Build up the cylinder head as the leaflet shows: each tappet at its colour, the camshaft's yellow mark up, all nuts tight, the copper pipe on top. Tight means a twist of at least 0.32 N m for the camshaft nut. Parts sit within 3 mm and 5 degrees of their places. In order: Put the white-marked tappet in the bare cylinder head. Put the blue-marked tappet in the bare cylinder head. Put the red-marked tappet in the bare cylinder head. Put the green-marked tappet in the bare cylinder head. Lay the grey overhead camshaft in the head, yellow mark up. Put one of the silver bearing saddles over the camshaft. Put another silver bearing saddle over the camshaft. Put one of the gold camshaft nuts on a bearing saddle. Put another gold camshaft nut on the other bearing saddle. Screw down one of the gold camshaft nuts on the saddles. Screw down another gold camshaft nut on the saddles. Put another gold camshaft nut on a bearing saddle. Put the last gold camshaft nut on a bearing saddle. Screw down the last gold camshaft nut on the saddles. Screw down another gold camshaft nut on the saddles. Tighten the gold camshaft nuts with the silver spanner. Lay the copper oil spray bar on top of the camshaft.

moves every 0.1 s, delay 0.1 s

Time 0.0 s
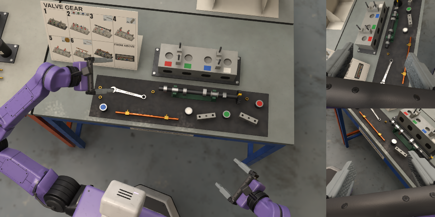C572 R554787286451556566558465573094e589818193 L454768368574560529501542409094e354773306

hold
R500497500 L500497500
R500491500e500491500 L500491500e500491500
R500481500e500482500 L500481500e500482500
R500473500e500473500 L500472500e500473500
R500468499e502469501 L500468499e501470500
R500470500e502470501 L500469499e501471500
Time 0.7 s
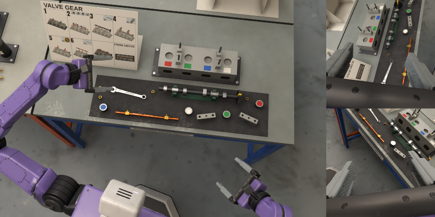C572 R554780286451556566558465573094e589810193 L454761368574560529501542409094e355765306

R500471500e502472501 L500472500e501473500
R500475500e500475500 L500476501e500475500
R500480500e497480498 L500481501e499478500
Re496488498 L500489500e498486499
hold
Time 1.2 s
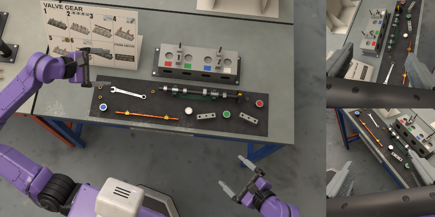C572 R555768286451556567558465573094e589799193 L454750368574560529501542409094e355755306

hold
hold
hold
hold
B500500499
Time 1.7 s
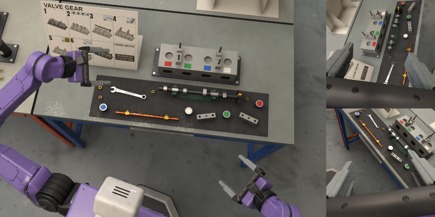C572 R555769286451556566558465573094e589799193 L454750368574560529501542409094e354754306

B501500492
B502500480
B504500465
B505500452
R502500499 L503500500 B507500440
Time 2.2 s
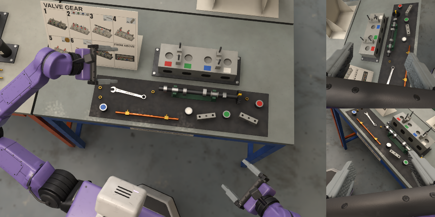C572 R559768280456556570564465568094e586799184 L466750370577560523494542409094e362754316

B508500431
B509499423
L501500500 B509499419
B509499417
R500500499 B509499418
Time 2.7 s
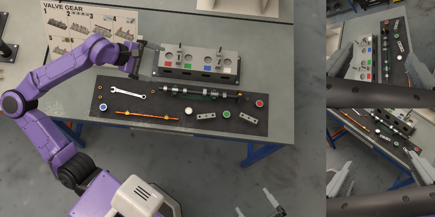C572 R572768255478556580581465547094e572800159 L509750368580560500468542415094e390754344

B509499421
B509499427
B508500436
B506500446
B504500458
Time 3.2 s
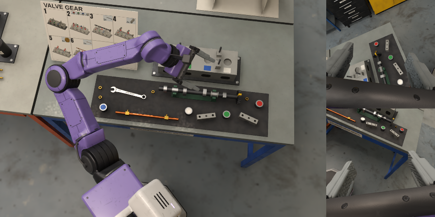C572 R577769235495556583589465529094e554800139 L539750359578560483451542423094e421754362

L498499500 B503500471
R499500501 B502500486
L497499501 B508500496
L498500502 B520500501
B537500501
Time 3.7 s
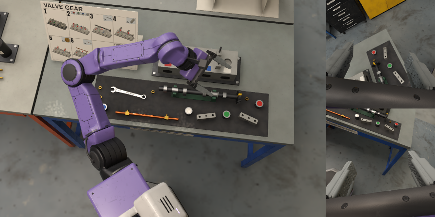C572 R579768232500556583590464524094e552800137 L548749357577560479447542426094e431754367

R505501504 B550500500
B557500500
B555500500
B547500500
B533500499
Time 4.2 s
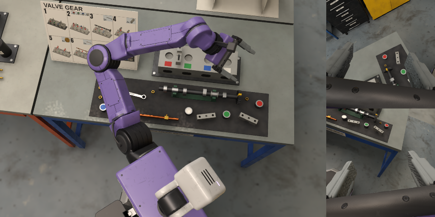C572 R602769246499556583591465524094e573799150 L571750372577561479447541426094e452754380

B516500500
B505500507
B502500521
R498499499 B504500537
L500501503 B506500552
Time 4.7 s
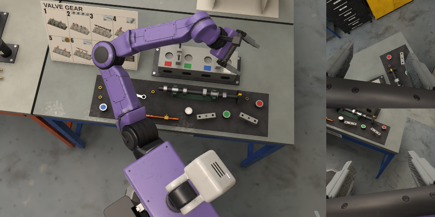C572 R605768254495556583589465530094e582799156 L565749377578560484452542423094e450754380

B508500563
R501501503 B510501572
L498500500 B511501578
B511501581
R499499500 B511501579
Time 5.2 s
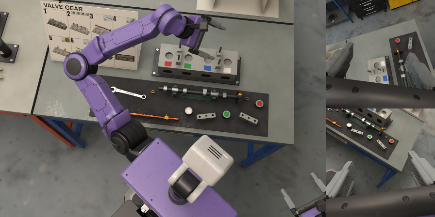C572 R606769285474556579578465551094e607799182 L536750394580560504473542413094e425755368

B510501575
B509501568
B508500558
B506500544
R500500498 L501499499 B504500529
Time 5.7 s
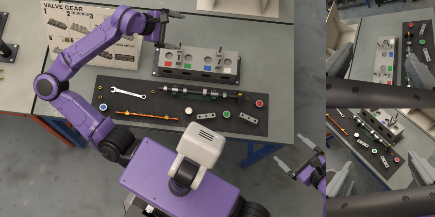C572 R601768309458556572566465566094e624799211 L510750401577560520491542410094e405755351

B502500514
R501500497 L503499499
hold
R501500499
hold
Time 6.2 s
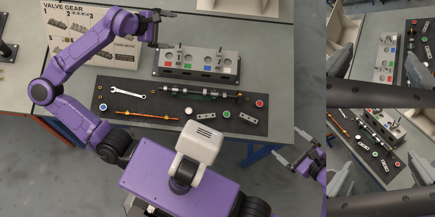C572 R600768310457556571565465567094e625799214 L509750401577560521492542409094e403754349

hold
R509510508494507498500e503485494 L489513495498499502500
R520522515487515495500e507468490 L478527490496498504500
R532536525479524492500e514450493 L465544484494497506500
R536544532476530488500e521445508 L457552481493496507497
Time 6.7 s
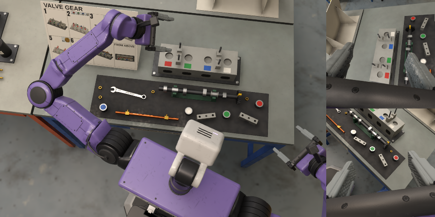C572 R608776315473569567575471560094e627791211 L501759398574565520493537408093e400761347

R537550539476533485500e526441523 L452558479492496508500
R535552544479533482494e527438537 L451561479492496509496
R525553549485529481500e525436549 L452562478491496509500
R513552552492524481495e520438560 L452561478491496509496
R495550553498517484500 L451561477491496509500
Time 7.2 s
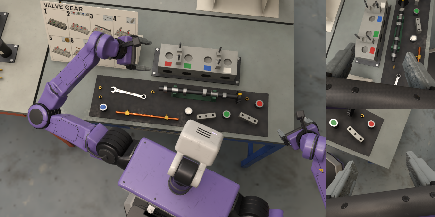C572 R619797333514585550587465534083e638765227 L483782390566573517495527404083e394786333

R481547551503511488495 L449561477491496510495
R466544548507506492500 L449561476491496510500
R456542545510502496496 L450561476491495510496
R447540539511500501500 L451560476492495510500
R441538534512498505497e491506564 L450560477492496510496
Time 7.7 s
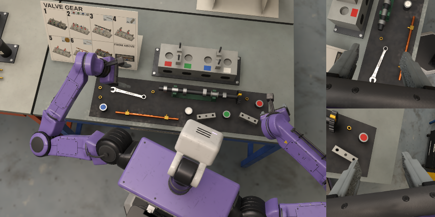C572 R606816353529579554586453522074e639751259 L461808380555583512499515401074e393799309

R435535528512497508500e489513559 L450560477491496510500
R430532524512496510497e487521556 L449560476491496509495
R426528519511495512500 L451559477491496509500
R424525515511495515497 L453556478492496509491
R422521510511495517500 L464548483494497507500e500485477
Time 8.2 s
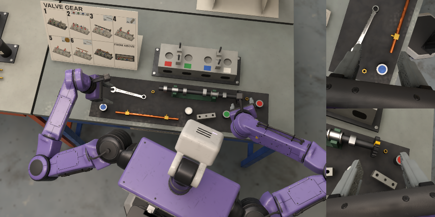C572 R577829364516572567591463519065e633758283 L440834371543590504504503400056e394797289

R421518505510495519500 L476538488496498505500e498484486
R419513500510496520500 L489523494e497487494
R419509497509496522495
R420510495508496522500
R427512494507496521496 L500500500
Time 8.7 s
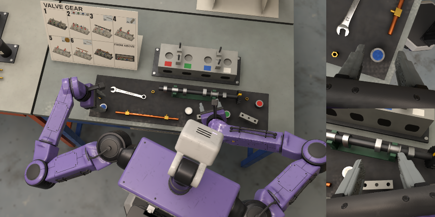C572 R543835365492563577597487521060e623773299 L434844368539592502505500400056e394793285

R448520495505497516500
R471524496
R490520498
R498511499
hold
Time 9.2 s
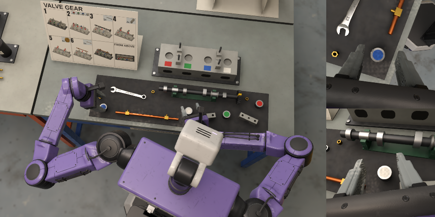C572 R529843364481558579597500523056e617784303 L434844368539592502505500400056e394793285

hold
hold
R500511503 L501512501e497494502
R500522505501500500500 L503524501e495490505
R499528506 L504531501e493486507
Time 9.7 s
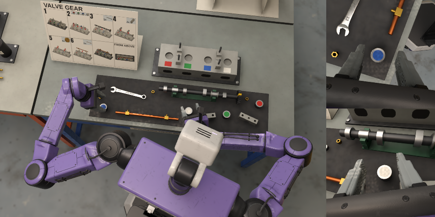C572 R529846364482558580597500523056e616786303 L434847368539592502505500400056e393792286

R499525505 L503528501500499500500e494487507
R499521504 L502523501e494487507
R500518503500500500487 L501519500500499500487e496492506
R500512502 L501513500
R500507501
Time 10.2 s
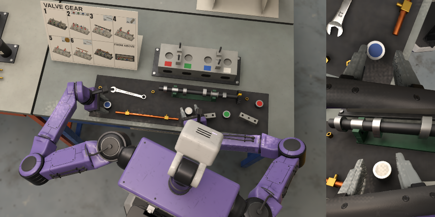C572 R528856366481557580597500523043e614792303 L435857369539592502506500400043e391787289

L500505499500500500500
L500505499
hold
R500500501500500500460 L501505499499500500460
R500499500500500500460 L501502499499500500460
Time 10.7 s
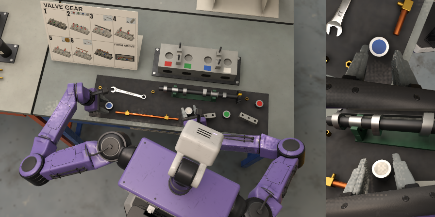C572 R528856367482557580597500523034e614793303 L435858369539592503506500400041e391788289

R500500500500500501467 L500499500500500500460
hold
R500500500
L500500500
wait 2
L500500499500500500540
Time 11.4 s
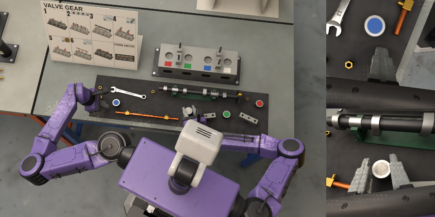C572 R528856367481557580597500523033e614793303 L435858369539592503506500400000e391788289

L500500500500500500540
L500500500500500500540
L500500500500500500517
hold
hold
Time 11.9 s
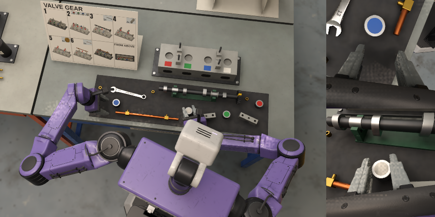C572 R528856367481557580597500523033e614793303 L435858369539592503506500400056e391788289

L500493500
L498482499
L499472500
L503467502
L516468507
L533471514
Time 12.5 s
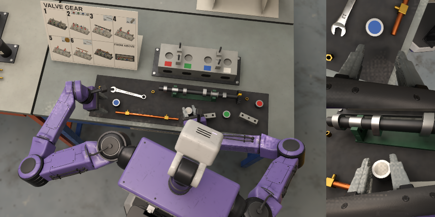C572 R528856366481557580597500523033e614793303 L436848369539592503506501400056e390785288

L540481516
L535493514
L521502508
L509504503500500500500
L503502500
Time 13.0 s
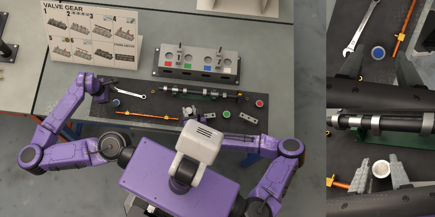C572 R528856367481557580597500523033e614793303 L448844374539592502506500400056e389786298

hold
hold
L501512501
L502524500
L503530500500501500500
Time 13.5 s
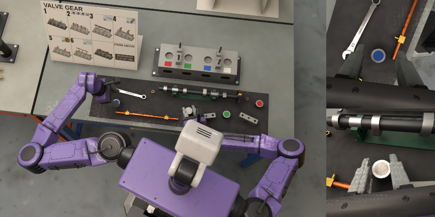C572 R528856366481557580597500523033e614793303 L449847374539592502506500400056e389787299

L503527500
L502523500
L501520500500500500487
L501514499
hold
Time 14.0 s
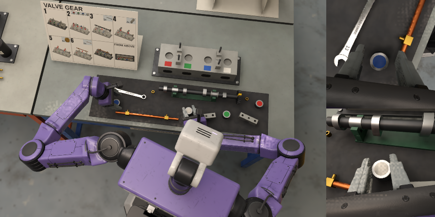C572 R528856367481557580597500523033e614793303 L450857374539592502505500400043e389788301

L500502500
hold
L500500500500500500460
L500500500500500500460
L500500500500500500490
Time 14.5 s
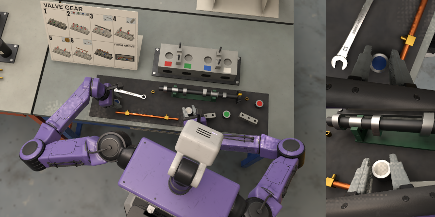C572 R528856366481557580597500523033e614793303 L450858374539592502505500400033e389788301

L500500500500500500490
L500500500500500500490
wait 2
R501487495
R505474492500501500500
R516463493500503500500
R528462501500505500500
R538463518500506499500
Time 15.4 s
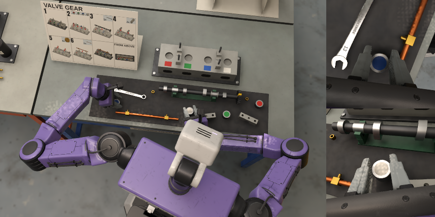C572 R531848364482557580598500521033e618786301 L450858374539592502505500400033e389788301

R542465535500507499500
R543466548500507500500
R543467552500507500500
R543467553500506500500
R542467553500506500500
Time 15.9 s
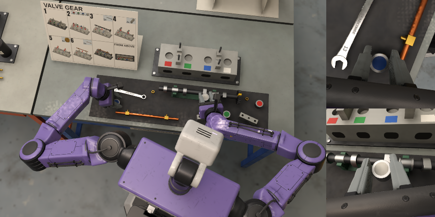C572 R551832382491557581599500511033e625775297 L450858374539592502505500400033e389788301

R541467552500506500500
R539470550500506500500
R534477543501505500500
R528484537501504500500
R522494532
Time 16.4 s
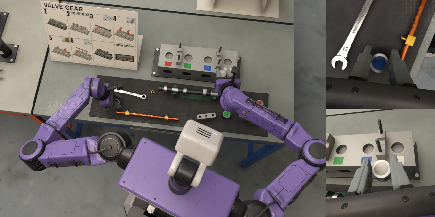C572 R567821403498557582600500503033e624769298 L450858374539592502505500400033e389788301

R519501530500502500500
R514511528500502500500
R510518525
R505525522
R503528519
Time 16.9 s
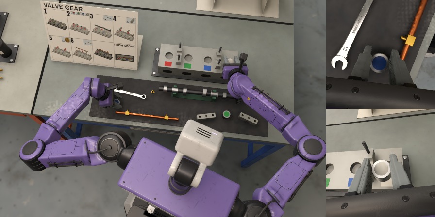C572 R573825415500557582600500500033e619773303 L450858374539592502505500400033e389788301

R502528517
R501525514
R501517509
hold
hold
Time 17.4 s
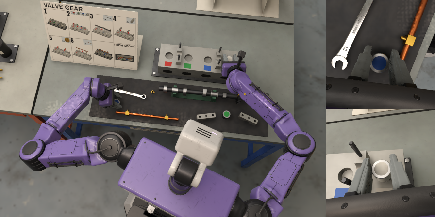C572 R574834421500557582600500500033e615778306 L450858374539592502505500400033e389788301

hold
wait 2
R500501500
R500501501
R500503501
R500504501
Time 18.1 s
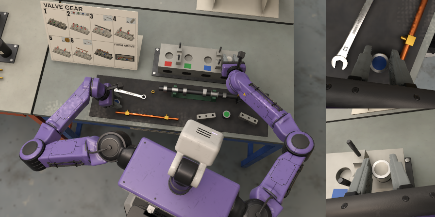C572 R574834421500557582600500500033e615779306 L450858374539592502505500400033e389788301

R500506500
R500506500
R500506500
R500506500
R500506500
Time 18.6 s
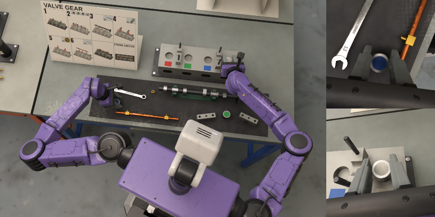C572 R574837421500557582600500500033e614780306 L450858374539592502505500400033e389788301

R500506500
R500506500
R500506500
R500506500
hold
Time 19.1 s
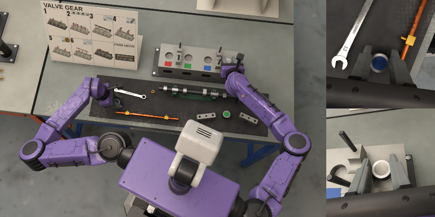C572 R574840421500557582600500500033e614782307 L450858374539592502505500400033e389788301

hold
hold
R500501500499500500510 L503486498500499500500
R500499499499500500506 L508473494500497500500
R500487496 L523463488500491500500
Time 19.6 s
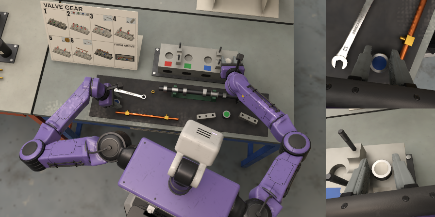C572 R574840421500558582600500500041e614782307 L451854373539592502506500400033e389788300

R501475491 L538465486500485500500
R511471484500503500500 L554472498500480500500
R523477477500505500500 L562479514500478500500
R539489470500509500500 L566485530500477500500
R550498465500512500500e532498466 L566488537500477499500
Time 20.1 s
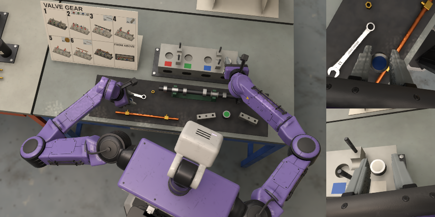C572 R580831413504557582600500495039e621775301 L472843374536592512533500406033e389789312

R557503460500514500500 L563490538501478499500
R559504458500514500500 L559490536501479499500
R561504456500515500500 L556490536501479500500e545424592
R563504455500515500500 L557490537501478500500
R566505454500516500500 L562490539501478500500
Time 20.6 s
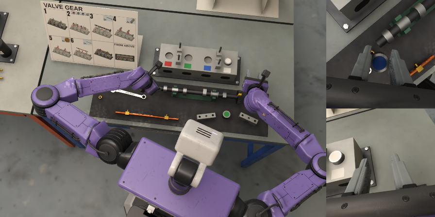C572 R604832395521557579597500475039e634775283 L497839390530592524562500421033e404764353

R567505453500516500500 L565490538501478499500
R568505451500517500500 L566489538501478499500
R567504451500516500500 L565488538501478499500
R567504451499516500500 L565488538500477499500
R566505452499516500500 L565489538500477499500
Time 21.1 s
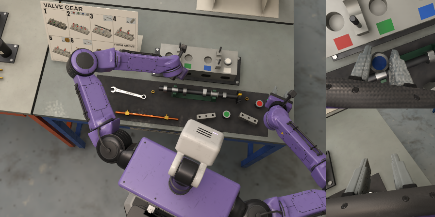C572 R633834374538557573588500453039e641774261 L525835406520592533584501446033e439750373

R565504453500516500500 L562490536500478499500
R562505454500516500500 L557491533501480499500
R554504460500513500500 L548493529501484499500
R543504467500511500500 L538496525501487499500
R527503479500507499500 L526504522501491499500
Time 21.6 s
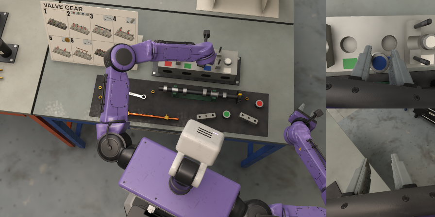C572 R657836356552558563577501436039e642773244 L549832419511592537596500471033e467751376

R513502489 L515512519
L507514514
hold
R500499500 L500503503500500500500
hold
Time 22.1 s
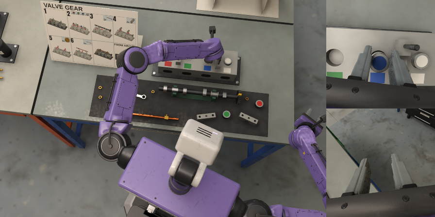C572 R661836353555557561575500433039e641774242 L553836424510592538597500475033e473756376

hold
R500500500
L500501500500499500500
L500502500
L500504500
L500505500
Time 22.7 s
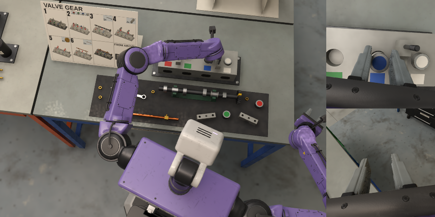C572 R661836353555557561575500433039e641773242 L553836424509592538597500476033e474756376

L500506500
L500506500
L500506500
L500505500
L500505500
